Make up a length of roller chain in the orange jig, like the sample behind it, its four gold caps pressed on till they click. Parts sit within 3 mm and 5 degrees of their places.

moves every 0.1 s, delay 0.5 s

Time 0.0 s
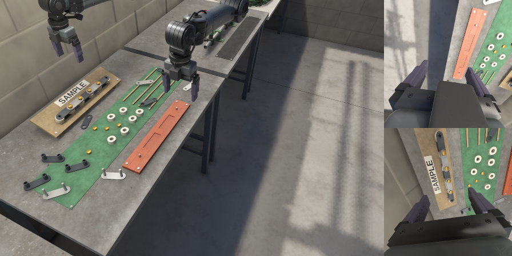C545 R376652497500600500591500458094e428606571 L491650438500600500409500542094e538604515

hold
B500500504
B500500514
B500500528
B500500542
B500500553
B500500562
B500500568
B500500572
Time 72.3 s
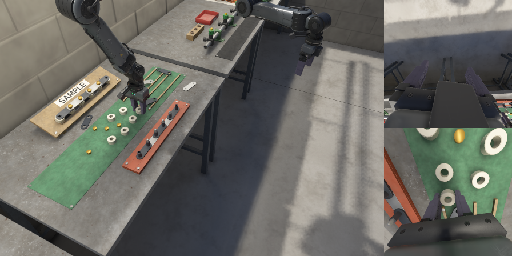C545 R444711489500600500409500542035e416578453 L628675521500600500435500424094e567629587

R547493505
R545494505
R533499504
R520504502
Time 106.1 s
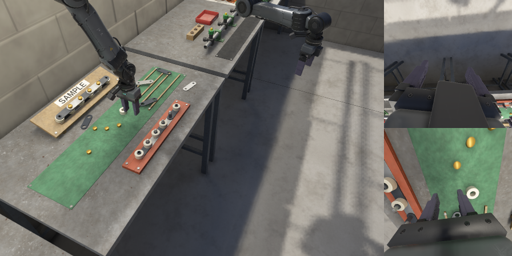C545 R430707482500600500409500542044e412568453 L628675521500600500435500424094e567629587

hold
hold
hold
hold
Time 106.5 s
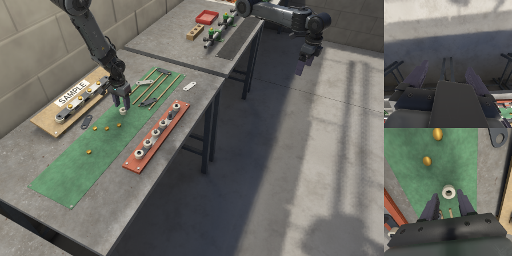C545 R421711491500600500409500542044e413574454 L628675521500600500435500424094e567629587

hold
R500503499
R500507499
R500510500
R500512501
R500510500
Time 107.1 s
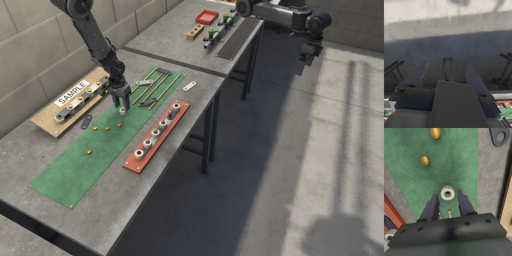C545 R421712491500600500409500542044e413575454 L628675521500600500435500424094e567629587

R501507500
hold
R500501500
R499500500500500500460
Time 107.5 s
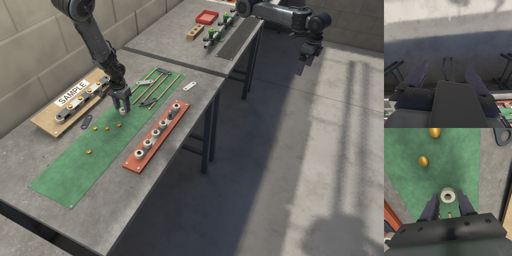C545 R421717491500600500409500542044e414579455 L628675521500600500435500424094e567629587

R500500500500500500460
R500500500500500500460
hold
R500500500500500500465
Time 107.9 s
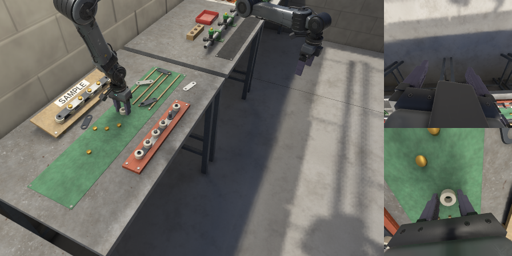C545 R421718491500600500409500542044e414580455 L628675521500600500435500424094e567629587

hold
hold
hold
hold
hold
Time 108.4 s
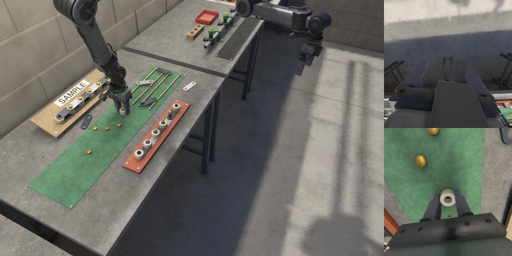C545 R421718491500600500409500542035e414580456 L628675521500600500435500424094e567629587

hold
R502493499
R507486498
R520482495
R535482493
R544485491
R547489489
R547490490
R547490490
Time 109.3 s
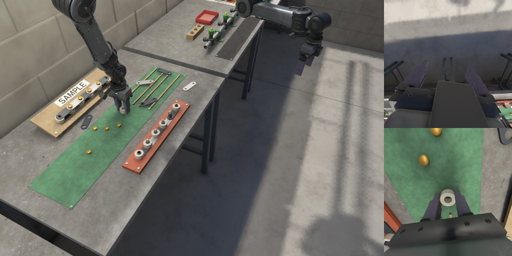C545 R425713490500600500409500542035e414576454 L628675521500600500435500424094e567629587

R547490490
R548490490
R546490490
R543491491e520512492
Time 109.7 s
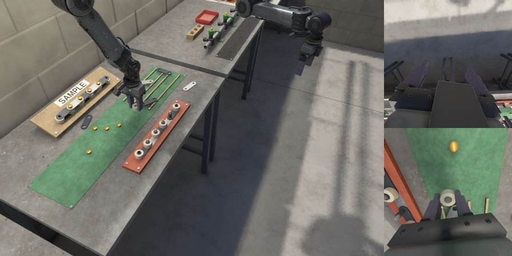C545 R443708486500600500409500542035e416574451 L628675521500600500435500424094e567629587

R531497493
R519503495
R508506498
R503505500
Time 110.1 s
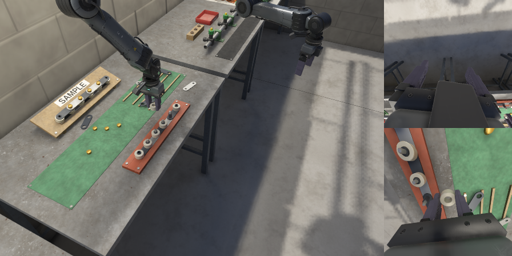C545 R466702482500600500409500542035e421577449 L628675521500600500435500424094e567629587

hold
hold
hold
R500505500
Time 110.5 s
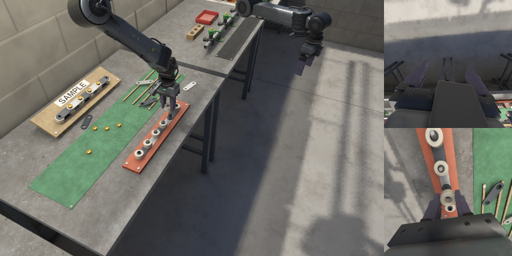C545 R476702480500600500409500542035e427582447 L628675521500600500435500424094e567629587

R500511500
R500517500
R500521500
R500519500
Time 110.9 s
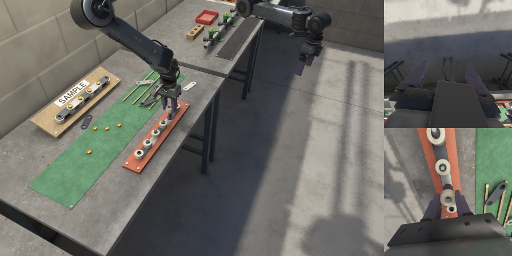C545 R476704480500600500409500542035e428582447 L628675521500600500435500424094e567629587

R500513500
R500507500
hold
hold
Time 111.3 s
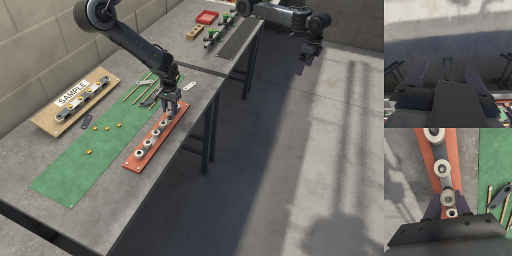C545 R476710480500600500409500542035e430587448 L628675521500600500435500424094e567629587

R500500500500500500510
hold
hold
hold
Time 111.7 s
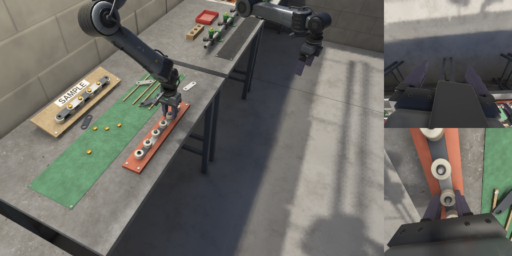C545 R476714480500600500409500542035e431589449 L628675521500600500435500424094e567629587

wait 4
R499492499
R499483500500500500494
R496476503500501500500
R492474509500504500500
R483484518500509500500
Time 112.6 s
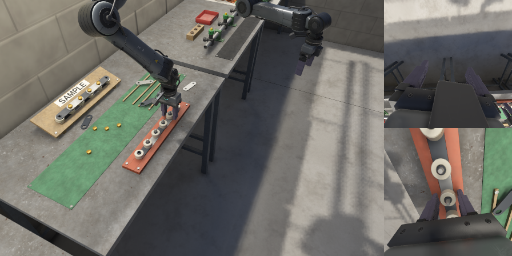C545 R476714480500600500409500542045e431589449 L628675521500600500435500424094e567629587

R476497526500514500500
R473504530500516500500
R472505529500517500500
R472506529500517500500
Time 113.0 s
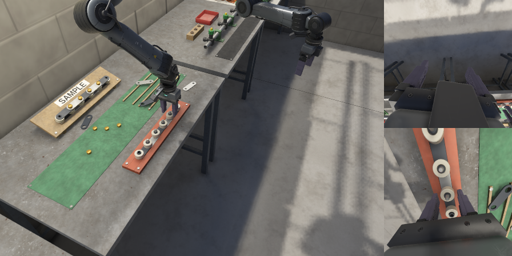C545 R475706481500600500410500543043e427583448 L628675521500600500435500424094e567629587

R472506529500517500500e494505507
R473507528500516500500
R476508525500514500500
R483510519500509500500
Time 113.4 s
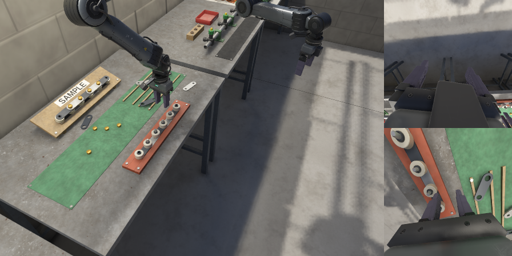C545 R464704492500600500421500562039e421582451 L628675521500600500435500424094e567629587

R492510509
R498506503
R499502500500500500500
hold
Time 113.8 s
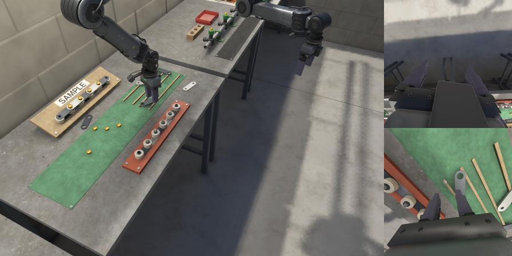C545 R452707504499600500439500579039e418585455 L628675521500600500435500424094e567629587

hold
R500504500
R500507500500499500500
R501510500
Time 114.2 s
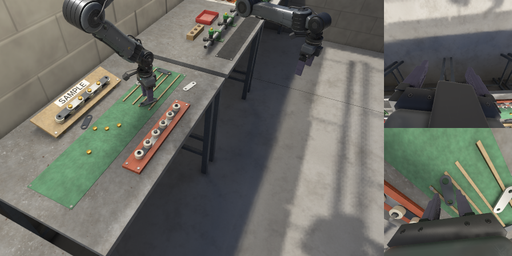C545 R448711508500600500444500583039e418588457 L628675521500600500435500424094e567629587

R501511500
R500510500
R499507500
R500504500
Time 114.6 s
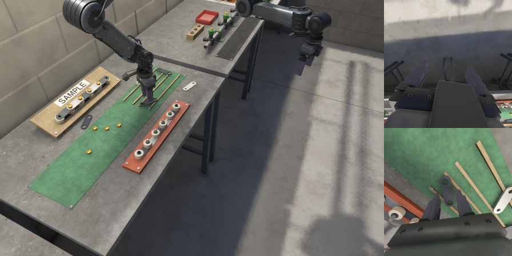C545 R448712508499600500444500583039e419589457 L628675521500600500435500424094e567629587

R500501500
hold
R499499500500500500461
R500500500
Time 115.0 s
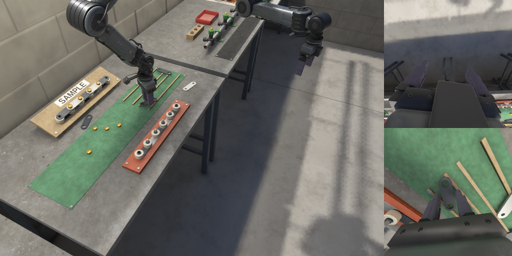C545 R448716508500600500443500582039e420592458 L628675521500600500435500424094e567629587

hold
hold
hold
hold
hold
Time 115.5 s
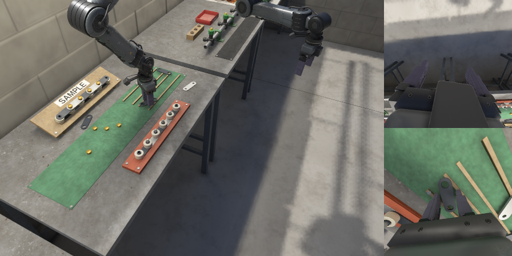C545 R448717508500600500443500582039e420592458 L628675521500600500435500424094e567629587

hold
R500493498
R502486494500498500500
R506482482500494500500
R510481470500490500500
R513484461500488500500
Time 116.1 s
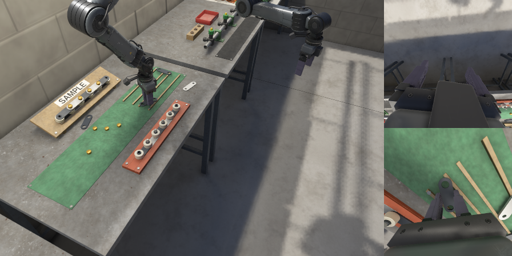C545 R448717508500600500443500582029e420592458 L628675521500600500435500424094e567629587

R514489457501486500500
R516491456500486500500
R515491456500486500500
R515491457500486500500
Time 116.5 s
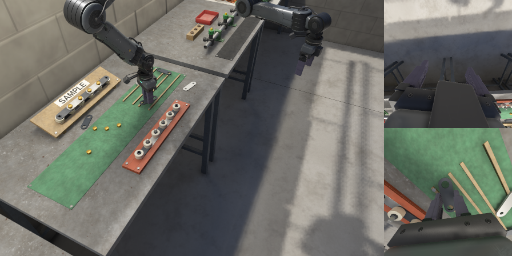C545 R450711503500600500438500578029e418584454 L628675521500600500435500424094e567629587

R514491456500486500500
R514491457500487500500
R513493461500489500500
R510500472500492500500
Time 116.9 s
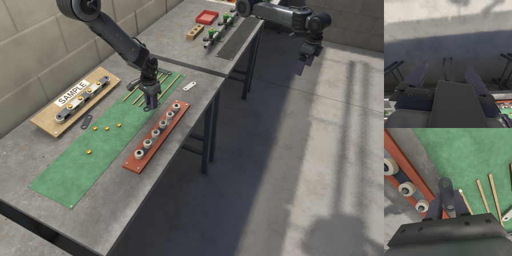C545 R457705484500600500423500564029e419575450 L628675521500600500435500424094e567629587

R506507484
R503508494
R501505499499500500500
R499502500
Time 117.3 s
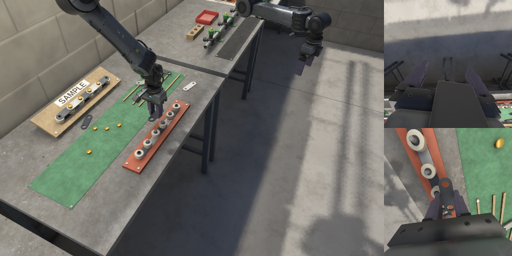C545 R464701465500600500411500547029e420571448 L628675521500600500435500424094e567629587

hold
hold
hold
R500504500
